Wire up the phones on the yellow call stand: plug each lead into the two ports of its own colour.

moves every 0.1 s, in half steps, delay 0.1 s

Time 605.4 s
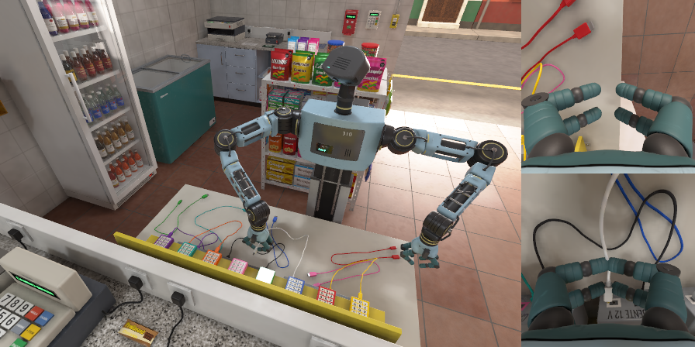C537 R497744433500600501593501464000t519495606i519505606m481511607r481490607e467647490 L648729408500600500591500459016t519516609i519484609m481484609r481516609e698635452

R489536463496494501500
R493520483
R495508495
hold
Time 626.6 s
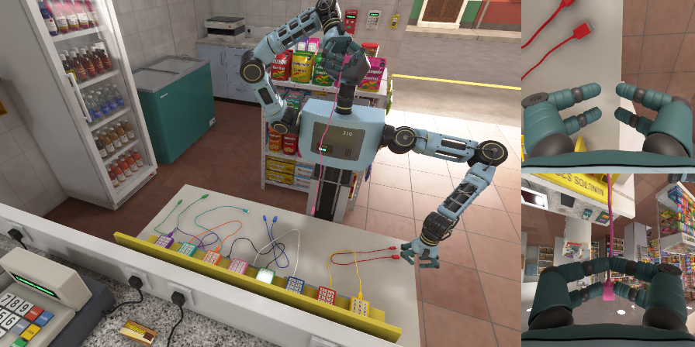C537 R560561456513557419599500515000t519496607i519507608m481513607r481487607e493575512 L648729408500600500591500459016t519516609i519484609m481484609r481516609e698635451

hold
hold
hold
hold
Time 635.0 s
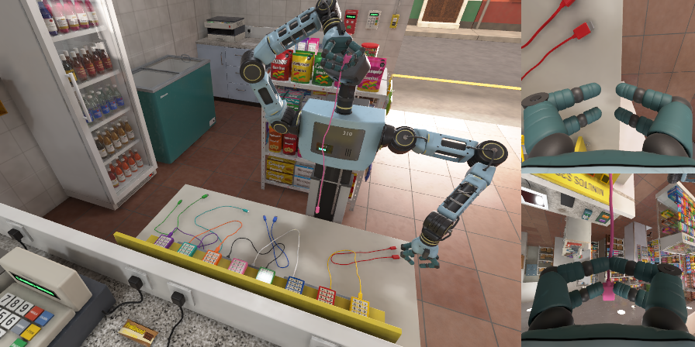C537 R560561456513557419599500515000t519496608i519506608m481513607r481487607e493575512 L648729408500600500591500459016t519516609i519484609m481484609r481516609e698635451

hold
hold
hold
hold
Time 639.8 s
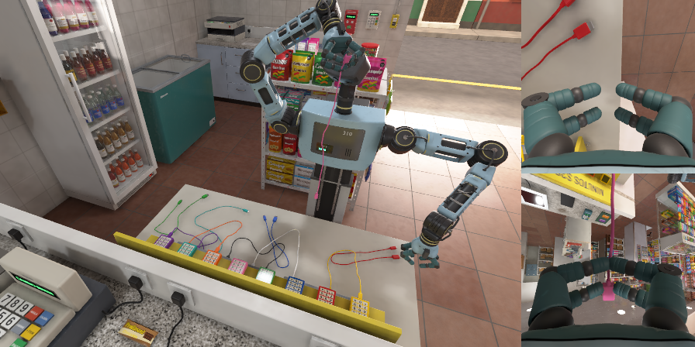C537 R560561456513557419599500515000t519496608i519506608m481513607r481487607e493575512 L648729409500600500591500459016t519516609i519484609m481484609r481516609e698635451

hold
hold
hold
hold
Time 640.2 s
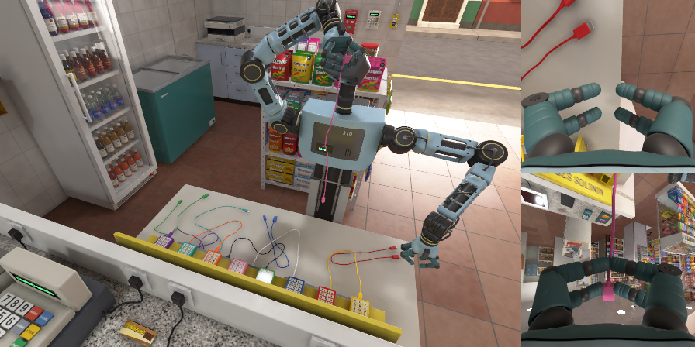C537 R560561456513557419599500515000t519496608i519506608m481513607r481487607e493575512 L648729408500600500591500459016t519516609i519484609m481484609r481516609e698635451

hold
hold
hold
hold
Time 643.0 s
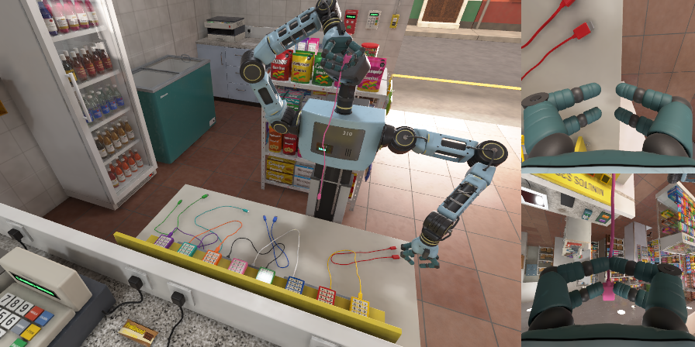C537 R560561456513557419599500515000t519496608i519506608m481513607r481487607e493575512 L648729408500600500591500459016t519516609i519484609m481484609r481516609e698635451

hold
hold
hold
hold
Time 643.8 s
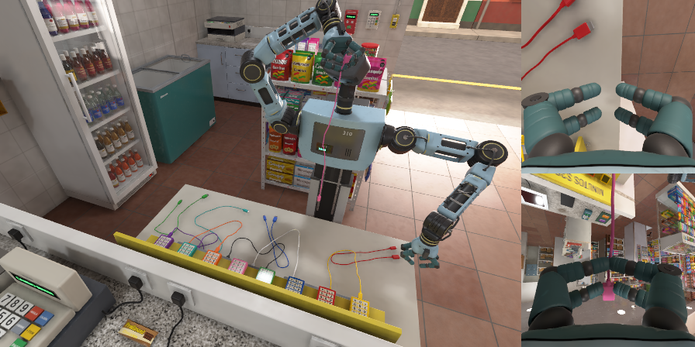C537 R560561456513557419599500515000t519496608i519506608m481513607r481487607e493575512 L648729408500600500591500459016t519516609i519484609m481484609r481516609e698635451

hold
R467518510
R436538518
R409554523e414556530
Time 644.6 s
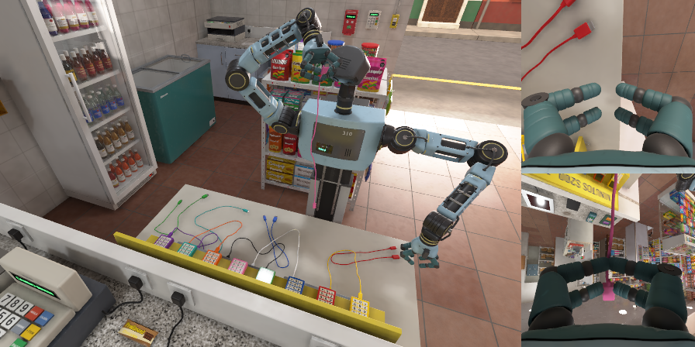C537 R542572460513556418599500516000t519496608i519506608m481513607r481487607e474589519 L647729409500600500591500459016t519516609i519484609m481484609r481516609e698635452

R402562522
R403562524
R401562524502502500500
R401560524
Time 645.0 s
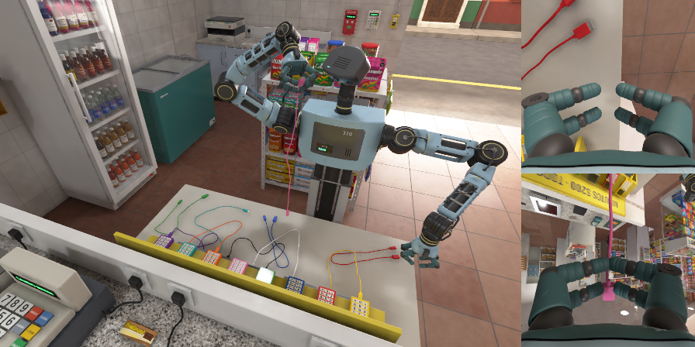C537 R528581462513556418599500516000t519496608i519506608m481513607r481487607e466600525 L648729408499600500591500459016t519516609i519484609m481484609r481516609e698635452

R401560524
R403560524
R409558523
R434542516
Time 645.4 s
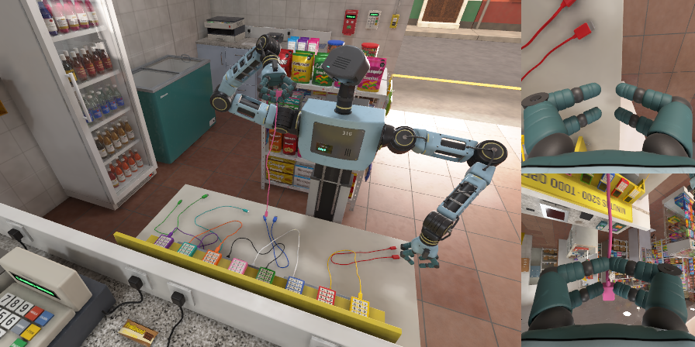C537 R510592466513556418599499515000t519496608i519506608m481513607r481487607e460620540 L648729409500600500591500459016t519516609i519484609m481484609r481516609e698635452

R463522511
hold
hold
hold
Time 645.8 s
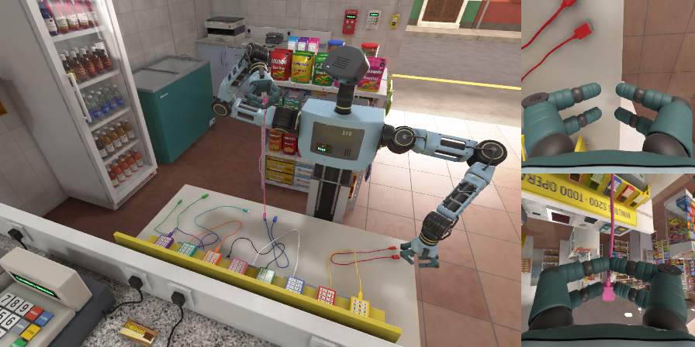C537 R503597468513557419599499515000t519496608i519506608m481513607r481487607e460625544 L648729409500600500591500459016t519516609i519484609m481484609r481516609e698635451

hold
hold
hold
hold
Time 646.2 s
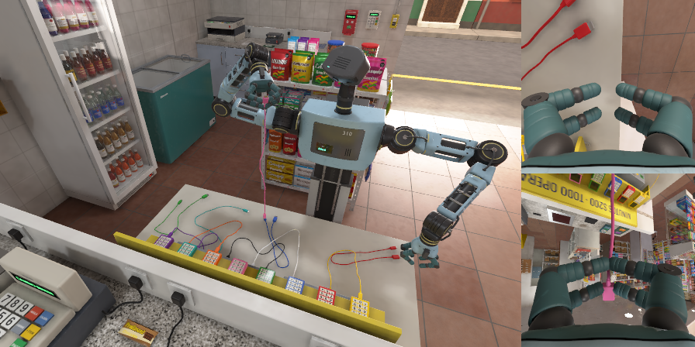C537 R503596467512557419599499515000t519496608i519506608m481513607r481487607e460624543 L648729409500600500591500459016t519516609i519484609m481484609r481516609e698635451

hold
hold
hold
hold
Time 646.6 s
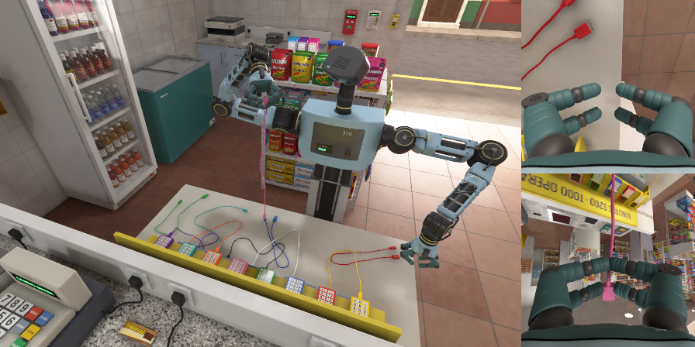C537 R503596467512557419599499515000t519496608i519506608m481513607r481487607e460624543 L648729409500600500591500459016t519516609i519484609m481484609r481516609e698635451

hold
R497522507517500503500
R492548512536500506500
R477586518559500510500
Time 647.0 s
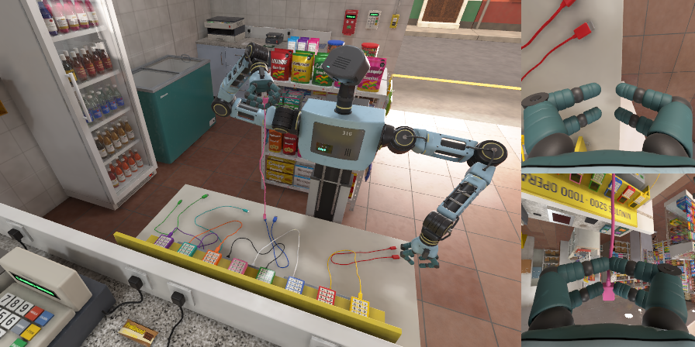C537 R503597468512558420599499515000t519496608i519506608m481513607r481487607e460624543 L648729409500600500591500459016t519516609i519484609m481484609r481516609e698635451

R460614526574500513500
R431634535571502511500
R404644544559504510500
R377642551544508506500e521578580 Le500500498
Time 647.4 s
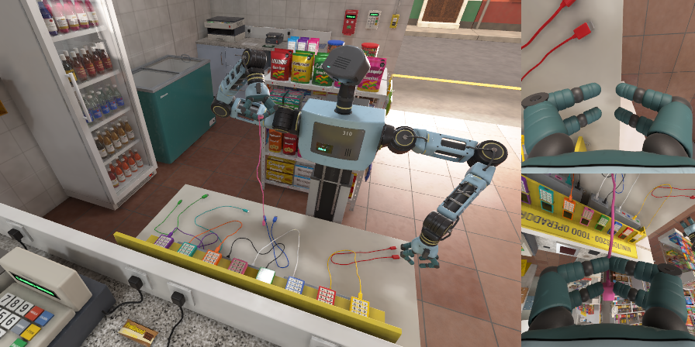C537 R498614471508583445599500515000t519496608i519506608m481513607r481487607e460625541 L648729409500600500591500459016t519516609i519484609m481484609r481516609e698635452

R360636556533510504500e534584587
R353632553527512503500
R352636547527512503500
R357642540529512505500
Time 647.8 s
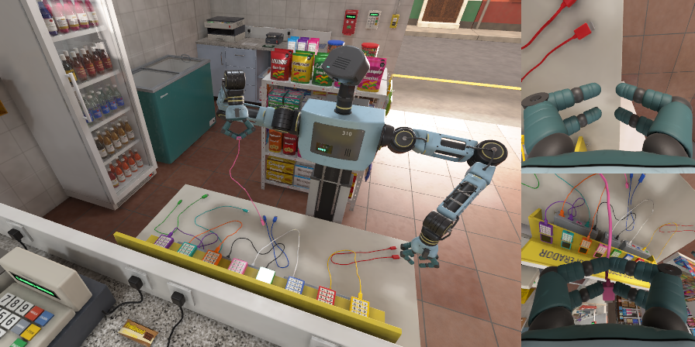C537 R473639480504593465600499510000t519496608i519506608m481513607r481487607e466640557 L648729409500600500591500459016t519516609i519484609m481484609r481516609e697634451

R362646533534514506500
R370654522534514506500e511506518
R382662509531516504500e497496496
R406674487525520504500e486492478
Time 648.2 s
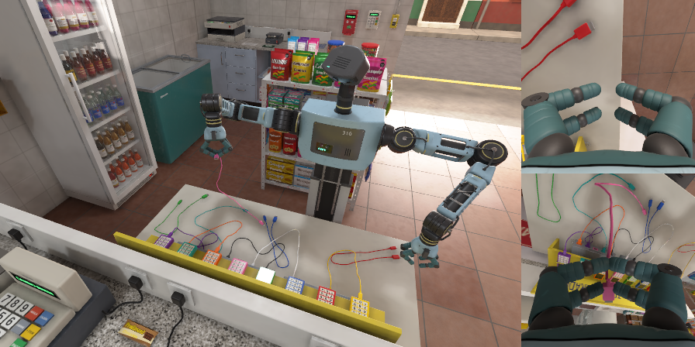C537 R454660485502598480600498504000t519496608i519506608m481513607r481487607e469641562 L648729409500600500591500459016t519516609i519484609m481484609r481516609e697634451

R431682466519524503500
R461686442513528504500
R486686425511532504500
R510682411507534503500
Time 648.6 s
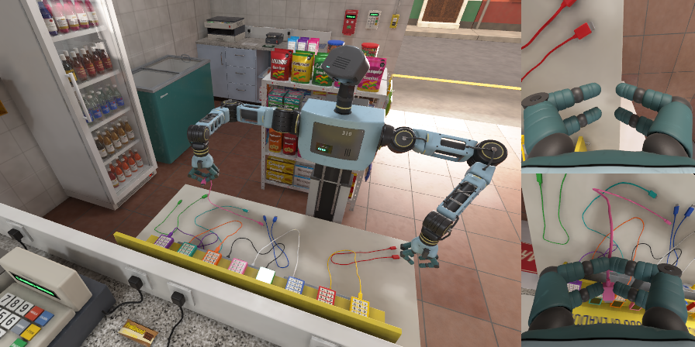C537 R440693479501600494599498489000t519496608i519507608m481513607r481487607e463638553 L647729409500600500591500459016t519516609i519484609m481484609r481516609e698635451

R527680404505536503500
R541674399502534502500
R549668398502532500500e479516339
R541654403500524500500e494530343
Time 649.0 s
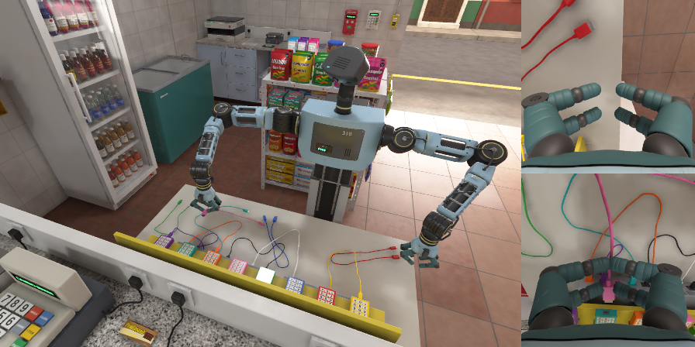C537 R444722464500600499596500471000t519496608i519507608m481513607r481487607e457638530 L647729409500600500591500459016t519516609i519484609m481484609r481516609e698634451

R525636412e508538354
R508604430
R499572447
R496542468
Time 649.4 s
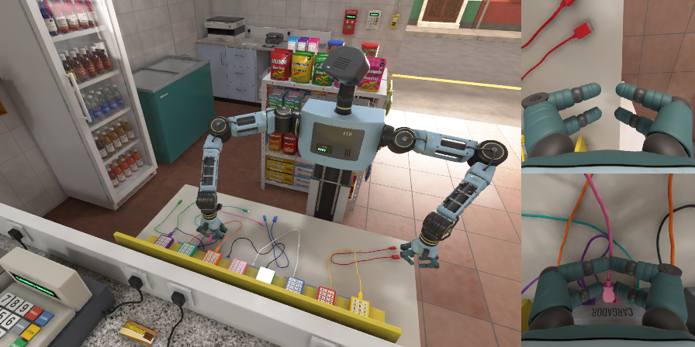C537 R448742451501600500593500463000t519496608i519507608m481513607r481487607e458642513 L648729408500600500591500459016t519516609i519484609m481484609r481516609e698634451

R497522482
hold
hold
hold
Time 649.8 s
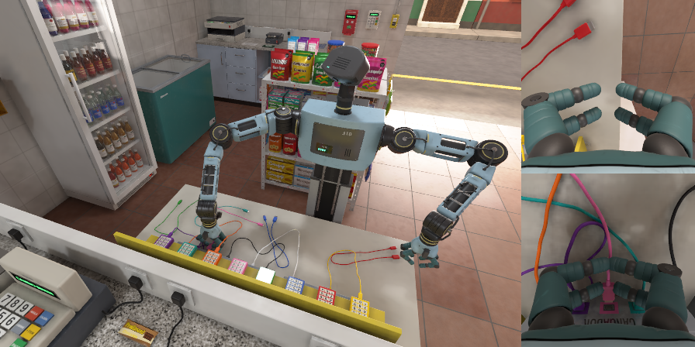C537 R447748447500600499593500463000t519496608i519507608m481513607r481487607e459646507 L648729409500600500591500459016t519516609i519484609m481484609r481516609e698634451

hold
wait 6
R499500496500502500500
R499500492
R496502487
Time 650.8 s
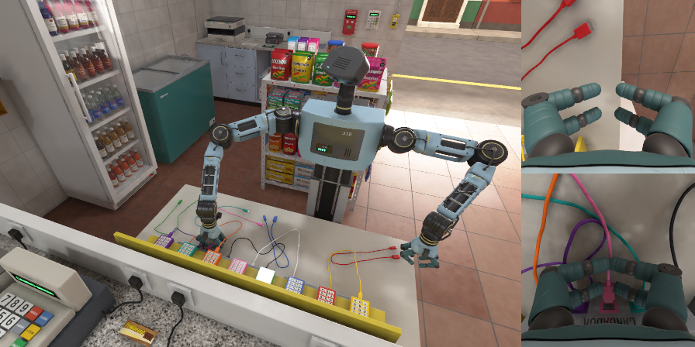C537 R447748446500600499593500462000t519496608i519507608m481513607r481487607e460646506 L648729409500600500591500459016t519516609i519484609m481484609r481516609e698634451

R495500485
R495500485
R494498487
R496498487
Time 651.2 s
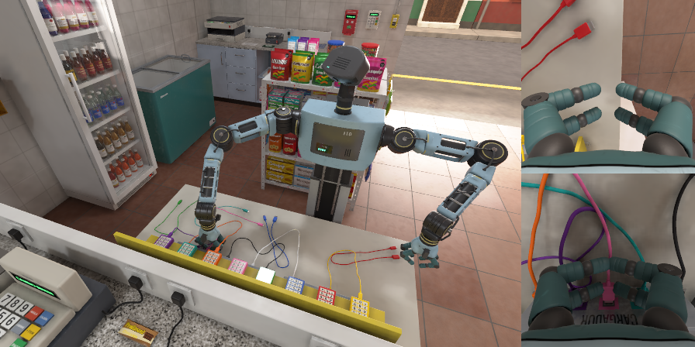C537 R446748444500600499593500462000t519496608i519507608m481513607r481487607e460647504 L648729409500600500591500459016t519516609i519484609m481484609r481516609e698634451

R494498487
R495498485
R492498481
R492500479
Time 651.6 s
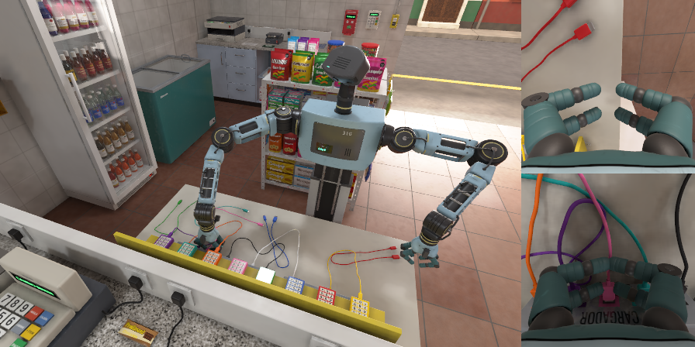C537 R445748442500600499592500462000t519496608i519507608m481513607r481487607e461648502 L648729409500600500591500459016t519516609i519484609m481484609r481516609e698635451

R492500477
R493500483
hold
hold
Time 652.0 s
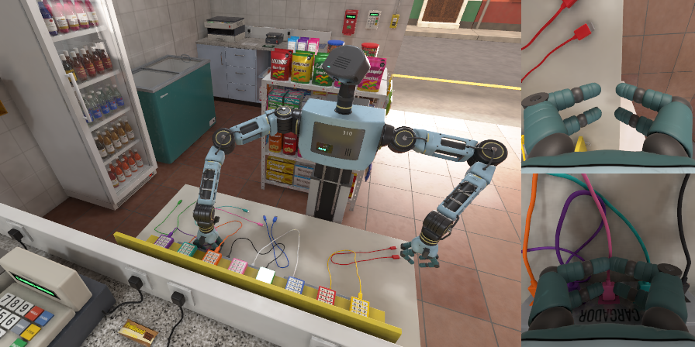C537 R445748441500600498592500462000t519496608i519507608m481513607r481487607e462649501 L648729409499600500591500459016t519516609i519484609m481484609r481516609e697635451

hold
R499498494
R502498500r500521480
R502498502t500509491i500484484m500483486r500517486
Rt500496498i500498495m500495496r500505496
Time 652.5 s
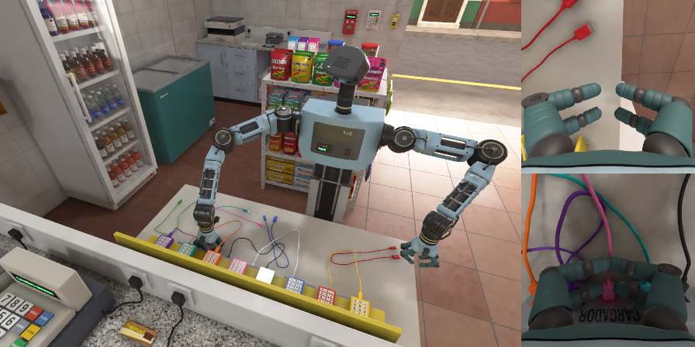C537 R445748441500600498593500462000t519496608i519507608m481513607r481487607e461648502 L648729409500600500591500459016t519516609i519484609m481484609r481516609e698635451

Rt500487501i500510500m500504501r500496501
Rt500486502i500513501m500506502r500494502
R500498500t500488502m500506502r500495502
Rt500495501i500507502m500504502r500496502
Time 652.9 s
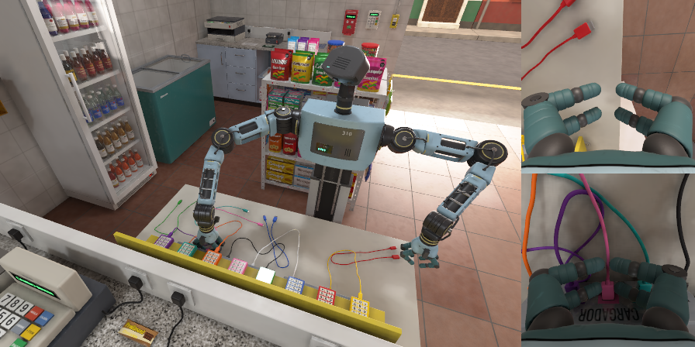C537 R445748441500600498593499462014t519484609i519515608m481517608r481483608e461648502 L648729409500600500591500459016t519516609i519484609m481484609r481516609e698635451

Ri500502501m500501501r500498501
Rr500500501
Rr500501500
hold
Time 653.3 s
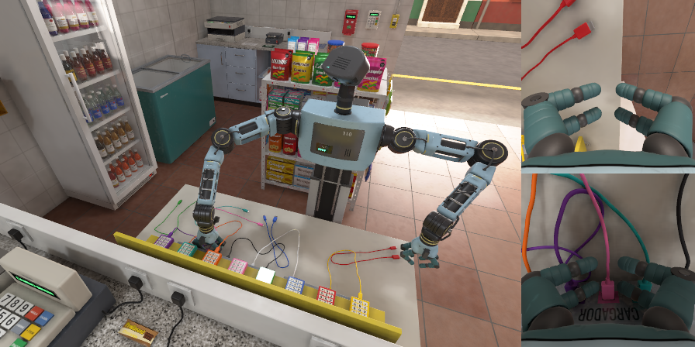C537 R445748441500600499592500462021t519481609i519519609m481519609r481481610e461648502 L648729409500600500591500459016t519516609i519484609m481484609r481516609e698634451

hold
R500476502
R500448502500498500500
R501406504500486500500e483452530
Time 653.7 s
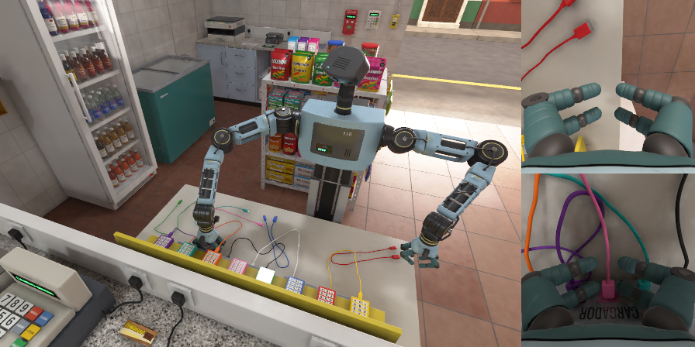C537 R445745441500600499593500462021t519481609i519519609m481519609r481481610e461646503 L648729409500600500591500459016t519516609i519484609m481484609r481516609e698634451

R508380509502468500500e482440546
R533372526502448500500
R565384545502432500500
R599418565502420500500
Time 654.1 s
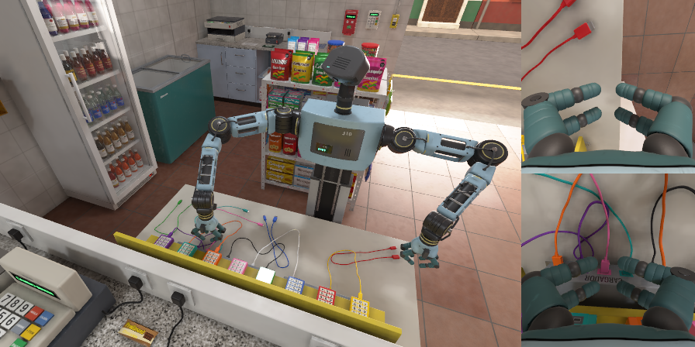C537 R447729443500600499598500480021t519481609i519519609m481519609r481481610e458639509 L648729409500600500591500459016t519516609i519484609m481484609r481516609e698634451

R624454577502412500500
R637482581502406498500
R641496582502402498500
R639512585504402497500
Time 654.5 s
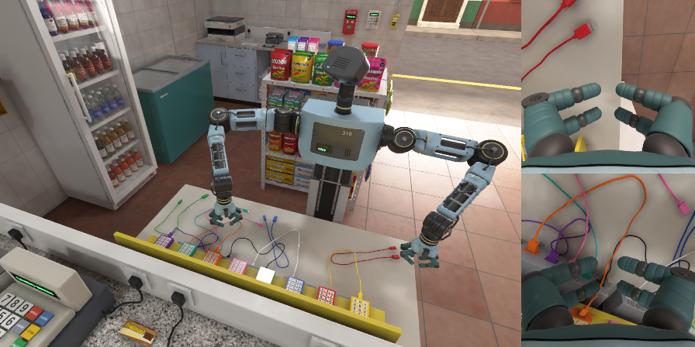C537 R466721455499600499596501528021t519481609i519519609m481519609r481481610e457636524 L648729409500600500591500459016t519516609i519484609m481484609r481516609e698634451

R632530588504404499500
R610564592502410500500
R586594592502418498500
R560612587502432498500
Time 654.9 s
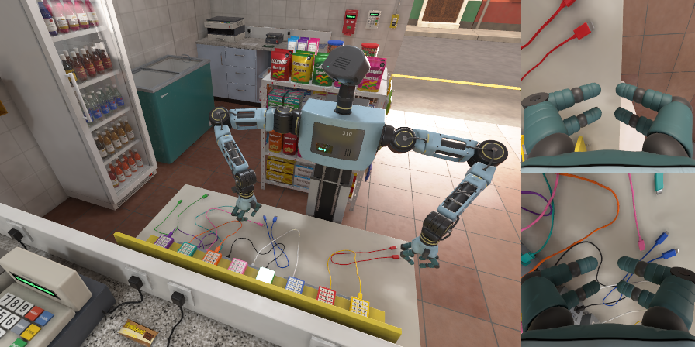C537 R488729470499600500565501576021t519481609i519519609m481519609r481481610e457639531 L648729409500600500591500459016t519516609i519484609m481484609r481516609e698634451

R543614578502448498500e503538495
R528596562500468498500e504536499
R519572547
R512542530
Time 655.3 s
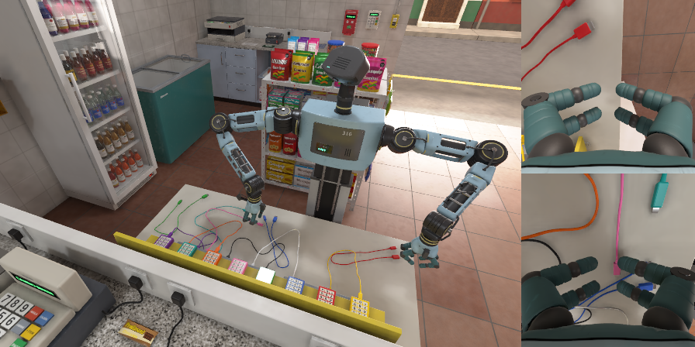C537 R493746481500600501545500589021t519481609i519519609m481519609r481481610e458645530 L648729409500600500591500459016t519516609i519484609m481484609r481516609e698634451

R507522517500498500500
hold
R501502504
hold
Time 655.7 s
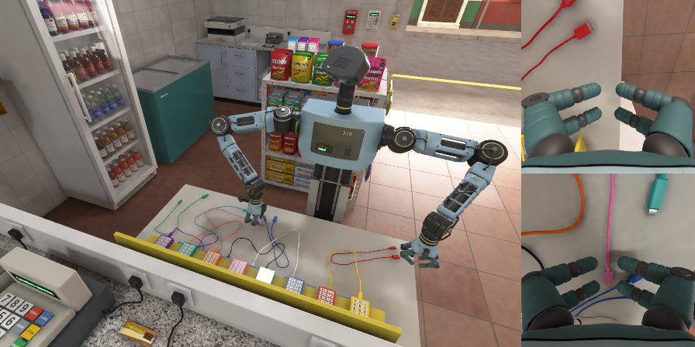C537 R494749483500600501545500590021t519481609i519519609m481519609r481481610e458646529 L648729409500600500591500459016t519516609i519484609m481484609r481516609e697634451

hold
R499510504
R499520504498502500500
R499532504
R498536502
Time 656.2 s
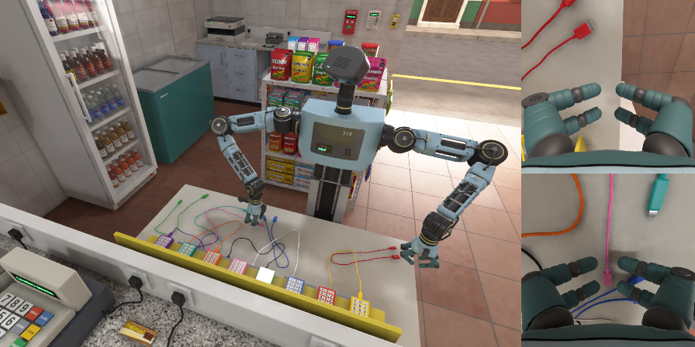C537 R494751483500600500545500589021t519481609i519519609m481519609r481481610e458647529 L648729409500600500591500459016t519516609i519484609m481484609r481516609e698634451

R498532502498502500500
R498524502
R500514502
Rt500505500i500495500m500495500r500505500
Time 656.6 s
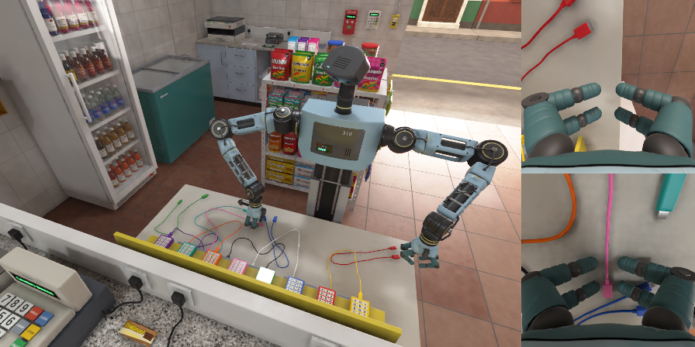C537 R494755483500600499546501589021t519481609i519518609m481518609r481482609e458648527 L648729409500600500591500459016t519516609i519484609m481484609r481516609e697634451

hold
hold
Rt500504501i500496501m500496501r500504501
Rt500504501i500496501m500496501r500504501
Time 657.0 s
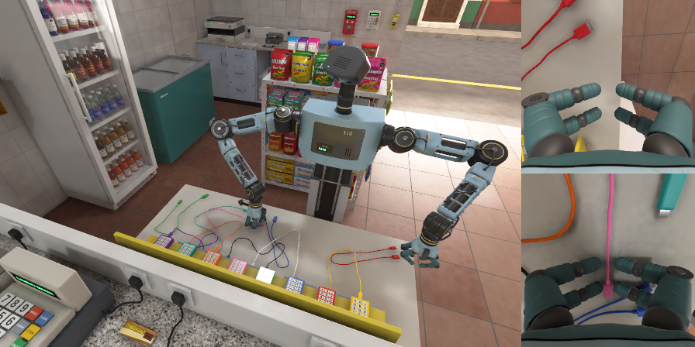C537 R494755483500600499546501589011t519486608i519513608m481514608r481486608e458648527 L648729409500600500591500459016t519516609i519484609m481484609r481516609e697635451

Rt500504501i500496501m500501501r500499501
Rt500504501i500496501m500502501
Rt500504501i500496501
Rt500504501i500496501
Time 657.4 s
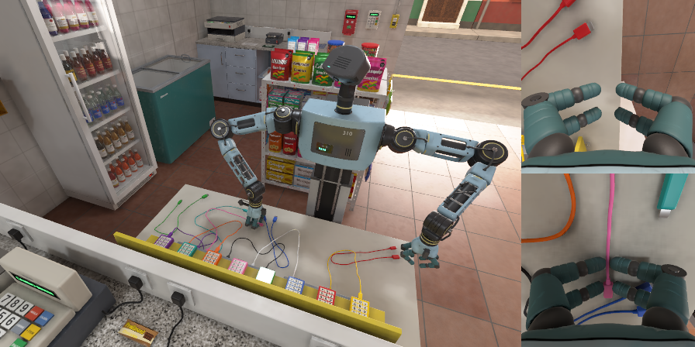C537 R494755483500600499546501589002t519491608i519509608m481513608r481487608e458648527 L648729409500600500591500459016t519516609i519484609m481484609r481516609e697635451

Rt500504501i500496501
Rt500504501i500496501
Rt500504501i500496501
Rt500503498i500496497m500496498r500505498
R499510504t500509492i500486488m500485489r500515489
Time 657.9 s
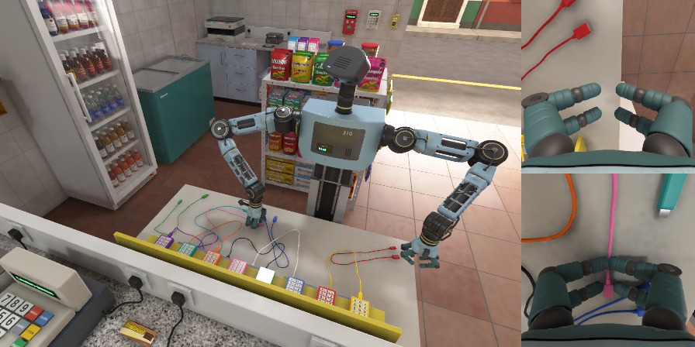C537 R494755483499600499546501589000t519494609i519507609m481514608r481486609e458648526 L648729409499600500591500459016t519516609i519484609m481484609r481516609e697635451

Rt500514485i500479477m500478479r500522479
Rt500515485i500477476m500478478r500522478
Ri500478477m500479479
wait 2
R498480500
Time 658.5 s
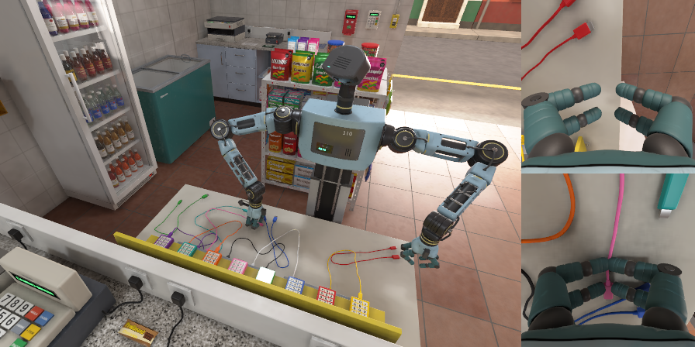C537 R494756483499600499546501589000t519495607i519506607m481511606r481489607e458649526 L648729409500600500591500459016t519516609i519484609m481484609r481516609e697634451

R499452496500506500500
R497414482498522500500
R499388470498542500500
R495366450500566500500
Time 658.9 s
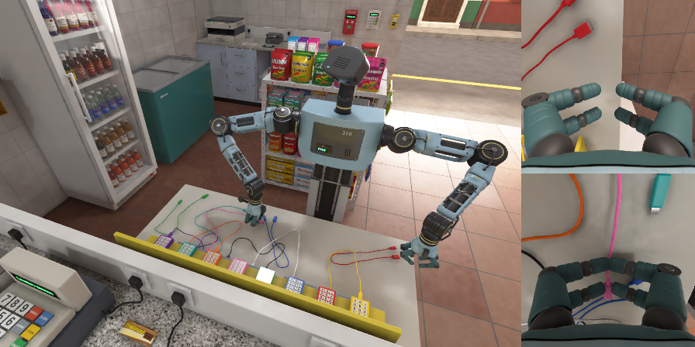C537 R493745481499600499554502584000t519495607i519506607m481511606r481489607e458645531 L648729409500600500591500459016t519516609i519484609m481484609r481516609e697634451

R494352432500586500500
R492352412500602500500
R492364398500610500500
R492398375500614500500e495480403
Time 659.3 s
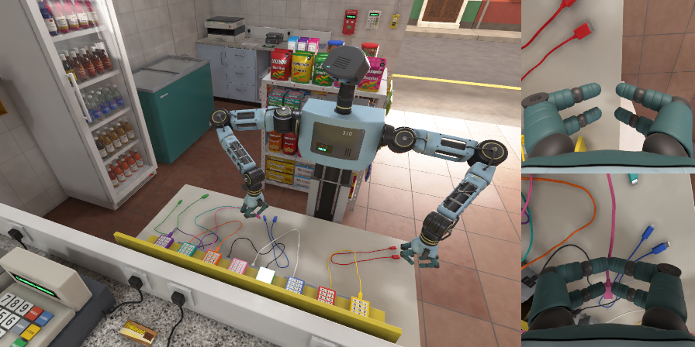C537 R492722468498600499589502546000t519495607i519506607m481511606r481489607e457640530 L648729409500600500591500459016t519516609i519484609m481484609r481516609e697634451

R490438355500614498500
R489492339500608498500
R486536336500598500500
R483560349498576500500
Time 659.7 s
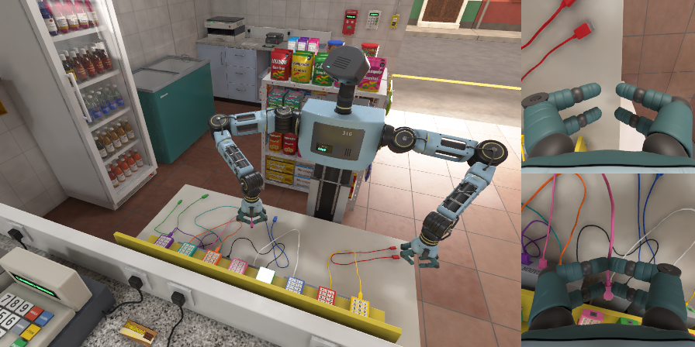C537 R490717443499600501599501487000t519495607i519506607m481511606r481489607e458640509 L648729409500600500591500459016t519516609i519484609m481484609r481516609e698634451

R480562369498552500500
R480548402496528501500
R481532430e530518442
R487518460e518506466
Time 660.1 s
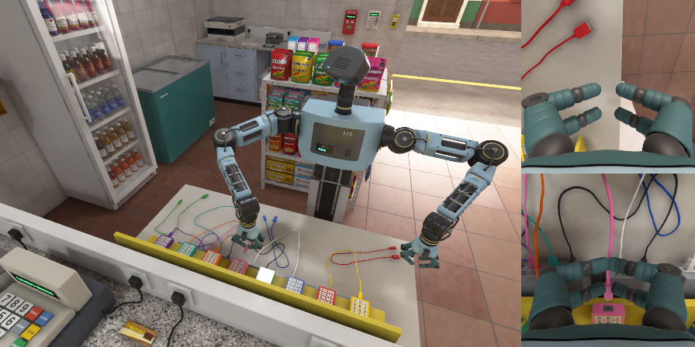C537 R487725426499600502593501464000t519495607i519506607m481511606r481489607e463645495 L648729408500600500591500459016t519516609i519484609m481484609r481516609e698634451

R490510479
hold
hold
hold
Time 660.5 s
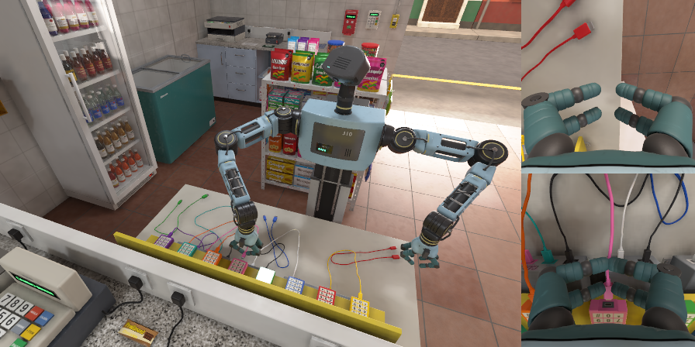C537 R486727422499600500593501464000t519495607i519506607m481511606r481489607e466645491 L648729409500600500591500459016t519516609i519484609m481484609r481516609e698634451

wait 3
R500500498
R497502492498500500500
R496502491
R494500489
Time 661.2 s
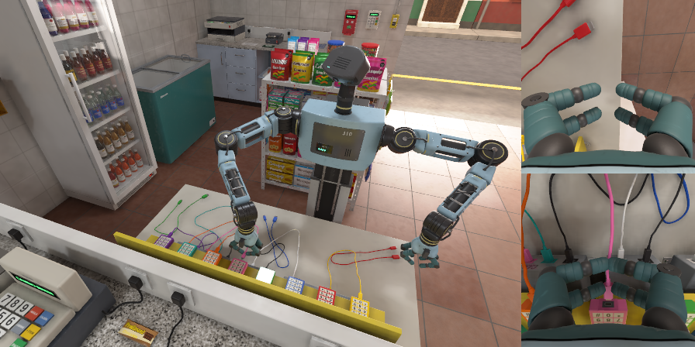C537 R486727421499600500593501464000t519495607i519506607m481511606r481489607e466646490 L648729409500600500591500459016t519516609i519484609m481484609r481516609e698634451

R494498489
R494498489
R496500489
R494500487
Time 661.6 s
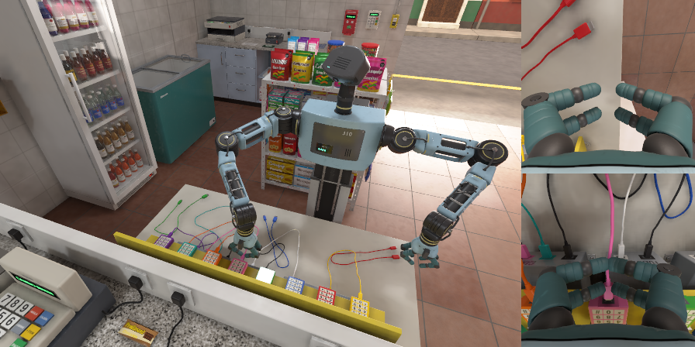C537 R485727419499600500593501464000t519495607i519506607m481511606r481489607e467646489 L648729409500600500591500459016t519516609i519484609m481484609r481516609e698634451

R493500485
R493500483
R493500485
R494500489
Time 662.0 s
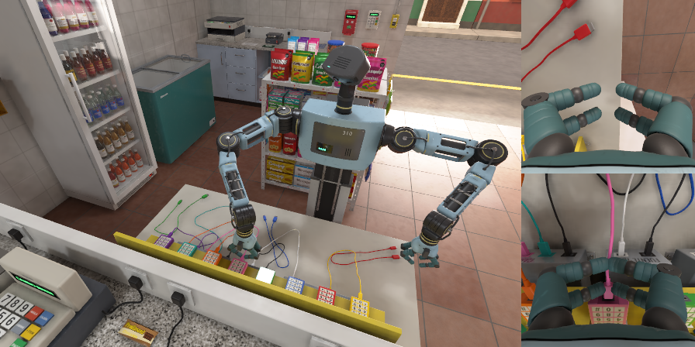C537 R484727417499600499593501464000t519495607i519506607m481511606r481489607e468647487 L648729409500600500591500459016t519516609i519484609m481484609r481516609e697635451

hold
hold
hold
R498500498
R500500502m500480480r500521480
